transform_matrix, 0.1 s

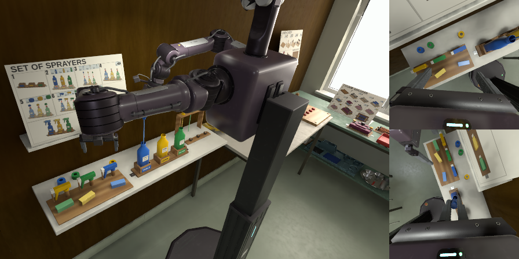R 434 176 1151, 9 31 -95, 96 -27 0, 13. L 423 397 1051, 23 -13 -96, -50 -87 0, 110. Base. Camera -351 731 1691, 55 -65 -53, -70 -70 13
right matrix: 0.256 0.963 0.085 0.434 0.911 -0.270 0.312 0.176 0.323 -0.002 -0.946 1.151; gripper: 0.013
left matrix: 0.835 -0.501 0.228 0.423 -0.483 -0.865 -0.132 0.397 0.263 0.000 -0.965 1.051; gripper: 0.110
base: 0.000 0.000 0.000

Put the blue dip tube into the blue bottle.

right matrix: 0.256 0.963 0.085 0.434 0.911 -0.270 0.311 0.175 0.323 -0.002 -0.946 1.110; gripper: 0.000
left matrix: 0.835 -0.501 0.227 0.423 -0.484 -0.865 -0.132 0.397 0.262 0.000 -0.965 1.051
